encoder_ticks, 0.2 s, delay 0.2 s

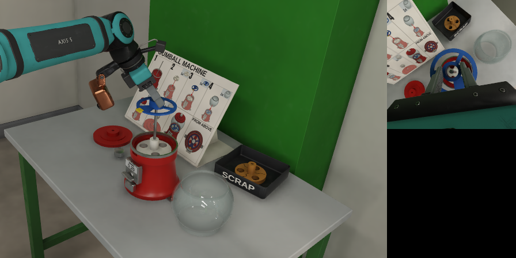R joints -32 -12 107 -25 62 -130, 580 226 286, 54 -11 -83, -19 -98 0, 38. Camera 101 -700 776, 48 73 -48, 86 -50 9
1683,1909,3260,1761,2757,571,38

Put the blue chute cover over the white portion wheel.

1684,1917,3362,1736,2659,625,0
